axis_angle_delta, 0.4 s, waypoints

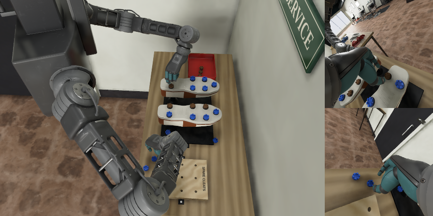R 263 -202 60, 2 3 -100, -52 85 1, 21, tips 15 22 124, 15 73 126, 6 43 74, -10 41 66. L 429 78 213, 0 1 -100, 77 64 0, 22, tips 15 -21 124, 15 -72 125, 6 -43 74, -10 -41 66. Base. Camera 153 -757 1107, 16 60 -79, 96 -27 -1

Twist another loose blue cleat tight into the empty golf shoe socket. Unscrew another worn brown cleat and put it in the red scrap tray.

right position: -0.1 -0.1 -2.5; gripper: 2.0; thumb: 0.0 0.2 0.0; index: 0.0 -0.3 0.0; middle: 0.0 0.0 0.0; ring: 0.0 0.0 0.0
left position: -0.2 0.3 -2.6; rotation: -0.07 0.11 0.99 0.1; gripper: 2.0; thumb: 0.0 -0.2 0.0; index: 0.0 0.3 0.0; middle: 0.0 0.0 -0.1; ring: 0.0 0.0 0.0
base: 0.0 0.0 0.0
